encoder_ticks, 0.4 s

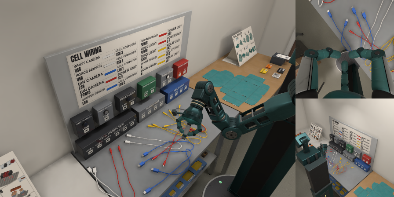R joints 64 32 116 59 -114 135, 370 -330 238, 26 -7 -96, -91 -36 -22, 23, tips 0 -20 136, 17 10 136, -17 10 136. Torso joints 674. Base. Camera 982 9 976, -57 -55 -61, -69 72 1
2775,2416,3371,2723,747,3585,23,0,-20,136,17,10,136,-17,10,136,674,0,0,2048

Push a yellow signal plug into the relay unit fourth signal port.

2771,2416,3368,2717,749,3582,23,0,-20,135,18,10,136,-18,10,136,674,-67,0,2049
